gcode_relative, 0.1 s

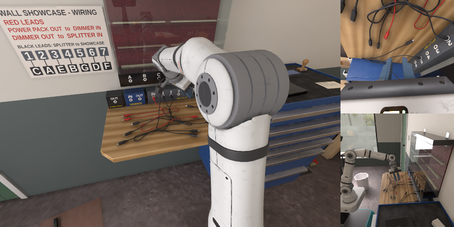R 621 -8 138, 31 -49 -81, 85 53 1, 23. Base. Camera 10 140 480, 80 -9 -59, -11 -99 0

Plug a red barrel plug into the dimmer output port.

G91 G1 X-2.1 Y-6.2 Z-17.5 A0.1 B0.1 C-6.7 S22.7
